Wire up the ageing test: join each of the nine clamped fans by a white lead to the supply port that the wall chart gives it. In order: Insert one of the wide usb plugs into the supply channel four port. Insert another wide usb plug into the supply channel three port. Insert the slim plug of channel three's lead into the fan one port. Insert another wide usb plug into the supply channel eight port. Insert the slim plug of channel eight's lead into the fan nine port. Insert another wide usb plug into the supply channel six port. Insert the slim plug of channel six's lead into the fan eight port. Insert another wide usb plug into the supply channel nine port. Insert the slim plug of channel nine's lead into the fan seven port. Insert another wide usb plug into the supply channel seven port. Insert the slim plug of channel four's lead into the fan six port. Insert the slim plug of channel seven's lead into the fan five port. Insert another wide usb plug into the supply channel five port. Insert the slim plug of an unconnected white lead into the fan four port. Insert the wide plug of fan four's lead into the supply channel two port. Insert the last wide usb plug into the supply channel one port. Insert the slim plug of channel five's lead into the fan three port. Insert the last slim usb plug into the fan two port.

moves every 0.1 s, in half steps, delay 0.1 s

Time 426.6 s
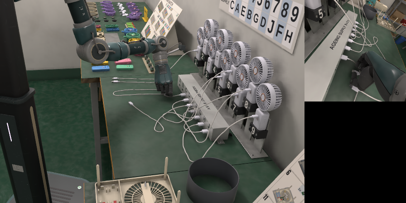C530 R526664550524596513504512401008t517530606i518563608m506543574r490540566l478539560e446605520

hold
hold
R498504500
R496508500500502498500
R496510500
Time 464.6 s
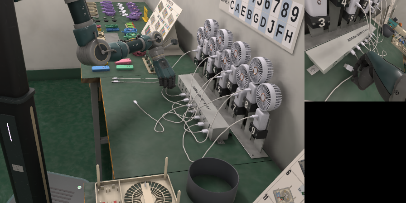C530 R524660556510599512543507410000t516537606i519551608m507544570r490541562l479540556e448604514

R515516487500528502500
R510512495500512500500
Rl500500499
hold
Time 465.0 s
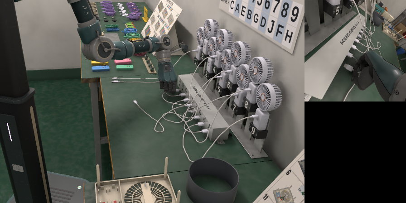C530 R527664553511599511519509402000t516537606i519551608m507544570r490541562l479540557e451604522

hold
hold
hold
R502498502502502504500
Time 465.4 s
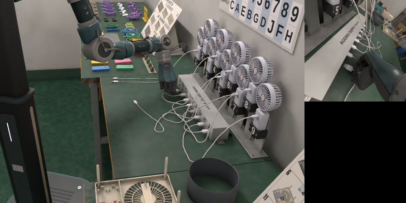C530 R527664553511599511519509402000t516537606i519551608m507544570r490541562l478540556e451604522

R506496502501504506500
R506496502
R504498500
R504498500
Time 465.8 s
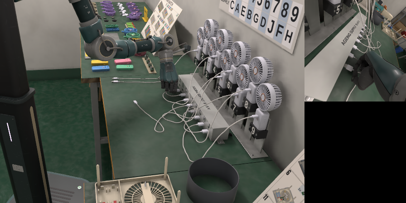C530 R529664554508599511517510402000t516537606i519551608m507544570r490541562l478540556e453603523

R504498500
R504498500
R502498500
R502498500
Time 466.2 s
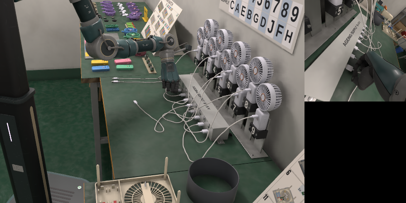C530 R530664554508599511517510402000t516537606i519551608m507544570r490541562l478540556e454603524

R502498502
R506498502
R508498503
R508498503
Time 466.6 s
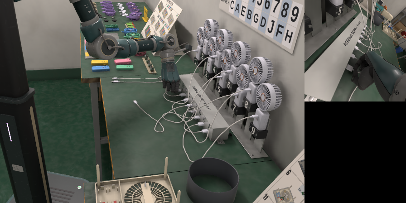C530 R530664554508599511517510402000t516537606i519551608m507544570r490541562l478540556e455603525

hold
Rt502506497i501494496
Ri502493496
Rt502507496i502492495
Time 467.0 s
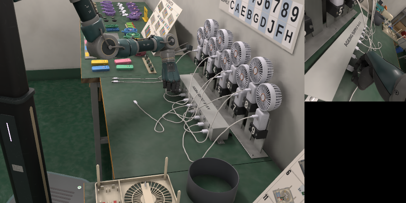C530 R531664554508599511517510402000t516537606i519552608m507544570r490541562l478540556e455602525

Rm500500499r500500499
R510496503t502509496i499491494
R514494503
R516492505t503510495i500490494
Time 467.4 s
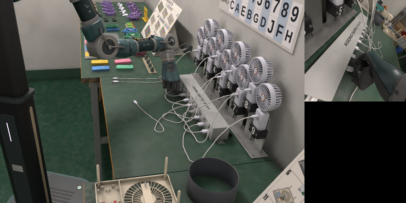C530 R530664554508599511517510402000t515537607i520551608m507544569r490541562l478540556e455602525

R518492506
R520494504t504511494i502489493m500500499r500500499
R522494506t504512493i502488492l501500499
R522494506
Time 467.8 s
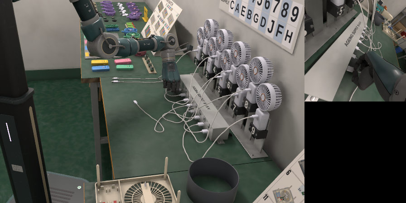C530 R531664555507599511517510402000t515537607i519551609m507544569r490541561l478540556e456602526

Rt504513492i503487491
R522496504
R522494506t504515492i503486490m500500499
hold
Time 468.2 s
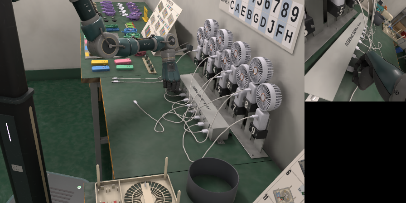C530 R531664555507599511517510402000t515537607i519551609m507544568r490541561l479540555e456602526

Rt505516491i504485489r500501499l500501499
R522494504
Rt505517489i504484487m500500499
hold
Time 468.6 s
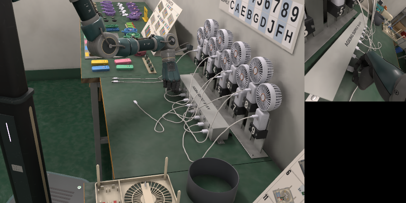C530 R531663555507599511516510402000t514538607i519551609m507544568r490542560l479541554e456602526

Rt505518488i504483486r500500499
hold
R516496501t505519487i504482485m500500499l500500499
R508496497
R502498494t506520486i505481484r499500499
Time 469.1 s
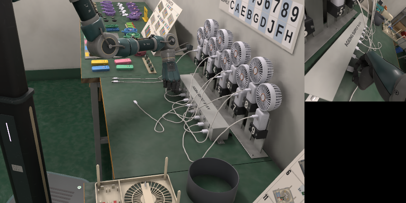C530 R531663555508599511517510402000t514538607i519551609m507544566r490542559l478541553e456602526

R496500496
R492500495
R490498495t506522485i505480483m500501499r500501499
R484498495500498498500l500500499
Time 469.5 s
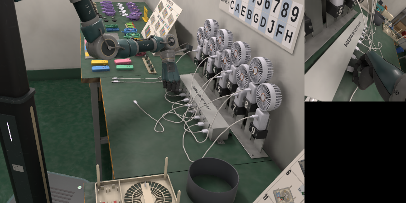C530 R530664554509599511517510402000t515538607i519551609m507544566r490542558l478541553e454603524

R480498494500496496500t505519488i504482486m500501498r500501498l500501498
R482500494498498496500t505514492i503486490m500500497r500501498
R488500495i503487490
hold
